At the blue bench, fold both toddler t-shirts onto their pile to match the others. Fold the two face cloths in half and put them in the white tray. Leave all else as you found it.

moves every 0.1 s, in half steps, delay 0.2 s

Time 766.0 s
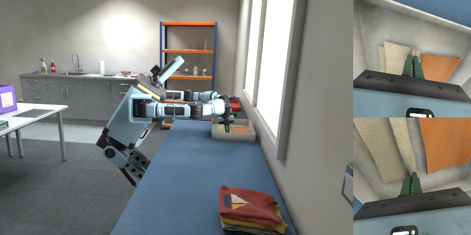C516 R596659710518598497597482485004e530602657 L604659764518598498597482485004e527605802

R524500495498500490500 L524500497498500492500
R522500494498500490500 L520500496500500490500
R516500496498500492512 L516500498500500490512
R510498498498500492500 L512498498498500492500
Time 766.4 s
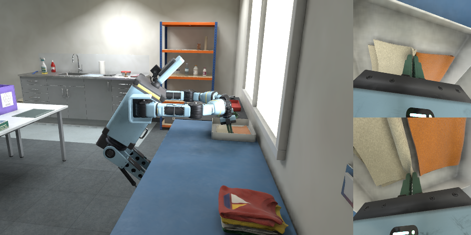C516 R601659709525597496596475485004e530602658 L609658762524597496596476485004e527606799

R508494498500500494516 L510494498498500492522
R510492498500500494500 L510492498498500492500
R512490498498500492506 L512490498498500492506
R510488498498500492500 L510488496500500494500
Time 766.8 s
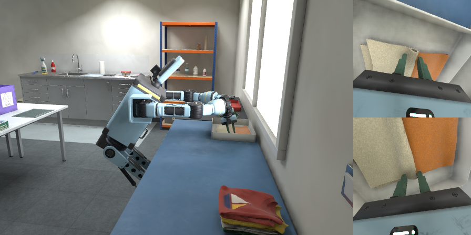C516 R603658708529596496595471486028e530602658 L612658762529596495594471485028e527606800

R508488498498500494500 L508488496500500494500
R506492498 L506492498
hold
hold
